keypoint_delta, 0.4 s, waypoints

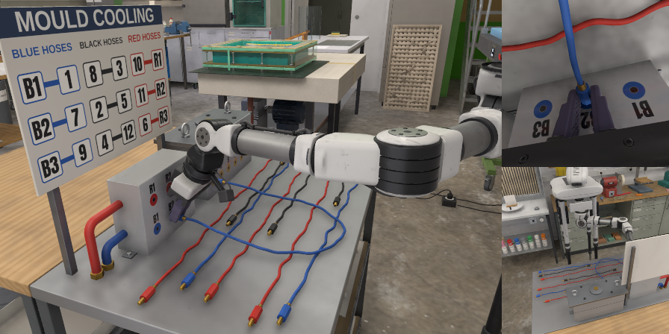R -172 436 781, -44 88 17, -38 -1 -93, 15. Base. Camera 489, -1 38 92, 100 2 0

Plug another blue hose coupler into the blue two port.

R500501500504500510496500490
